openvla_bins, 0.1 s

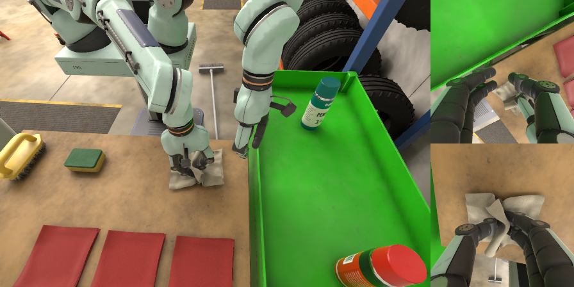R -59 68 602, 9 59 80, -99 10 4, 0, tips 0 -10 178, 15 10 178, -15 9 179. L 84 6 534, 1 71 71, -48 63 -62, 23, tips 0 23 177, 15 -22 178, -15 -22 178. Camera 1345, -2 -60 -80

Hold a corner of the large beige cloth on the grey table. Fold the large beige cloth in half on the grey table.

128 128 128 128 128 128 0 128 131 127 128 126 127 128 128 126 128 128 128 128 128 128 38 128 128 128 128 128 128 128 128 128
